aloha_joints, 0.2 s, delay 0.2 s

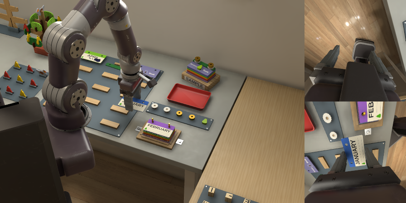R joints 60 11 43 111 3 14 -109, 207 -433 71, 1 0 -100, -72 69 -1, 55. L joints 7 34 14 103 0 30 -7, 451 236 100, 0 0 -100, 0 -100 0, 94. Torso joints 731. Base. Camera -987 -96 1235, 69 -24 -69, -35 -94 -3
[0.122, 0.592, 0.238, 1.795, 0.000, 0.517, -0.122, 1.00, 1.041, 0.199, 0.753, 1.936, 0.048, 0.245, -1.895, 0.59, 0.731, 0.000, 0.000, 0.000]

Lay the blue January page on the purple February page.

[0.121, 0.593, 0.238, 1.794, -0.002, 0.517, -0.120, 1.00, 1.371, 0.201, 0.745, 1.937, 0.000, 0.250, -2.165, 0.53, 0.731, 0.000, 0.000, 0.000]
